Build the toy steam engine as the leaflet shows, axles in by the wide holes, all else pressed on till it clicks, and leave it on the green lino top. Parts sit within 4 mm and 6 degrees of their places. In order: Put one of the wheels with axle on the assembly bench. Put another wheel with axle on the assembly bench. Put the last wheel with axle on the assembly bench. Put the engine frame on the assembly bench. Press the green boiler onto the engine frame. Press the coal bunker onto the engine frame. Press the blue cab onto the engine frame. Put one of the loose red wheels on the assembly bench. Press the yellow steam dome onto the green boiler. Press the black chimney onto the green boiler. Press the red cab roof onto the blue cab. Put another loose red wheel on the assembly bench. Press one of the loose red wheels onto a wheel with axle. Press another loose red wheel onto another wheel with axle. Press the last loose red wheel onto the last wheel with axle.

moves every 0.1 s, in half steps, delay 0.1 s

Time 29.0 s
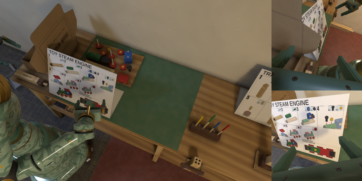C563 R442724352493556582600505505110e386685267 L340712411583551479476498403110e236678380

hold
B499498503
B495493509
B490487517
B486481525
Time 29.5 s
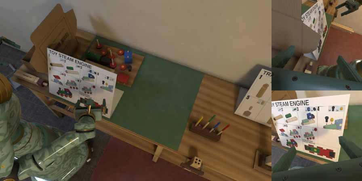C563 R443724352491556582600505507110e388685267 L340712410584551480478498402110e236678378

B482476533
B479472538
B478470541
B477468543
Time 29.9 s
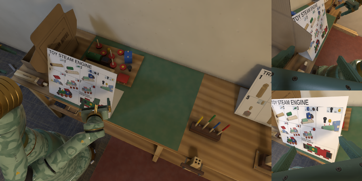C563 R448724352483556581598505517110e401685262 L340712399585551489488498401110e239678358

B477468542
B479470540
B481474535
B484478529
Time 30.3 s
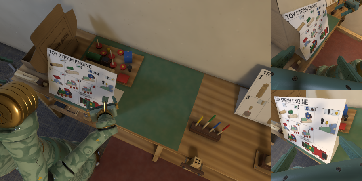C563 R455724353473556578595505530110e419685258 L341712386586551500501498400110e246678333

B488484522
B492491513
B497496505
B499496504
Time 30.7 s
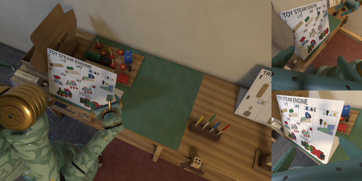C563 R457724354468556576594506535110e429685257 L342712380586551505507498400110e251678320

B497492507
B495486511
B493481515
B491477520
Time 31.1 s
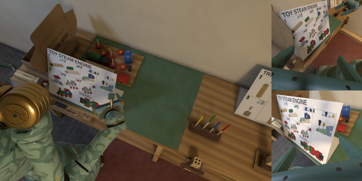C563 R460724355466556575593505537110e433685257 L344712378586551507509498400110e254678316

B490472524
B489468526
B488465529
B487463532
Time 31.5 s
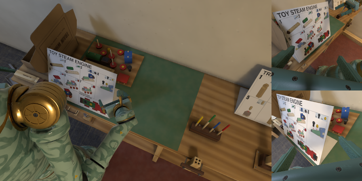C563 R468724358461556573590505544110e448685258 L351712373585551513517498401110e265678304

B487461533
B486459534
B486459535
B486459534
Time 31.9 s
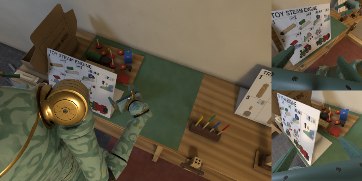C563 R477724363454556569585505552110e468685262 L359712367583551521525498403110e282678289

B486460533
B487462532
B488464530
B488468527
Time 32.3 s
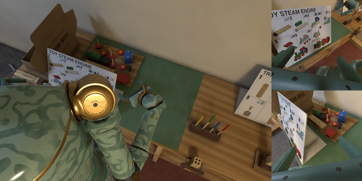C563 R489724370447556563579505561110e489685268 L371712360580551530536498407110e301678276

B489471524
B491475521
B493480517
B495485513
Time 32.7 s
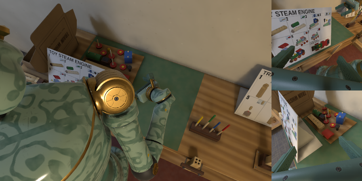C563 R496724375442556559574505567110e504685273 L379712357578551536543498410110e316678267

B497490508
B498495504
hold
hold
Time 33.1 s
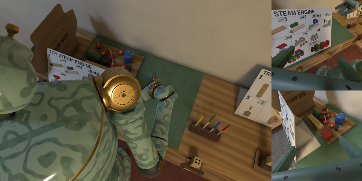C563 R498724376441556558573505569110e509685276 L381712356577551538545498411110e321678265

hold
hold
hold
hold
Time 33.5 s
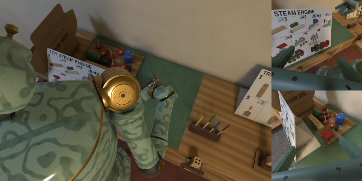C563 R497724376441556558573505568110e509685276 L381712356577551538545498411110e321678264

hold
R503502514499498498500 L498510501508504510500
R508504531499496498500 L496524501519508521500
R508506550499494496500 L495536504532512535500
R509510563497494497500 L491546505545518547500
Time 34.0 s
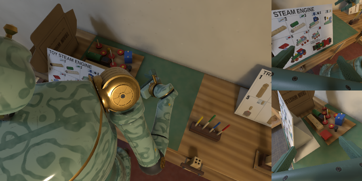C563 R498725380441557557572505570110e511686279 L381715356574554539542508409110e322679264

R505512571496492495500 L487546505553524555500
R500514573497492493460e526518580 L487542505554528559500
R494514575497492493460e516516582 L489534506556532558500
R487516573498492494460 L490528508554534559500
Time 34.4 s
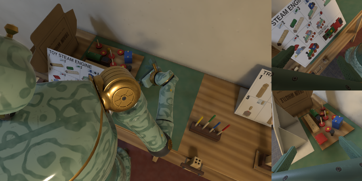C563 R499728395439560552568504574110e518690295 L378725357558564551514554417110e326682260

R479518568498490494460 L490522508554536559500
R473520564497490493460 L494516507553538557500
R468520561497492493500 L495510504552538558500
R462520559500492494500e483506568 L497506503552540559500
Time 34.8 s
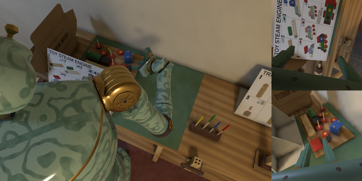C563 R495732410438564546562503579030e521692313 L377730359546562563464578449110e328684256

R458522552500492494500e475506563 L501502502552540558500
R454522549498492494500e475504559 L503500501550540558500
R450522544498494494500e474502557 L504498500550540558500
R447522541500494494500e470500552 L504496500550542558500
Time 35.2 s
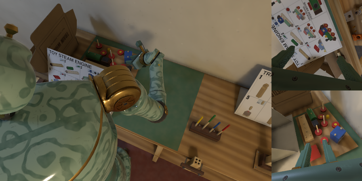C563 R485737422438567541557502582030e516692328 L377730360541554574422563497110e327682254

R449520536500494494500e469498548 L506494500550540558500
R452518531498494494500e469498542 L506492498552540558500
R464514522499496496500 L507492497552540558500
R476508515499498498500 L507490497552538559500
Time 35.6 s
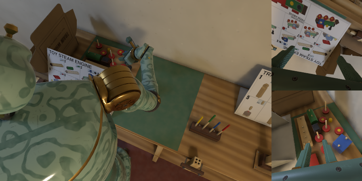C563 R474742431439570537553500585030e510692339 L378729359543542580410516540110e324680254

R488502507 L509488495552538559500
L509488495552538558500
L507486495553538557500
L507486495555538556500
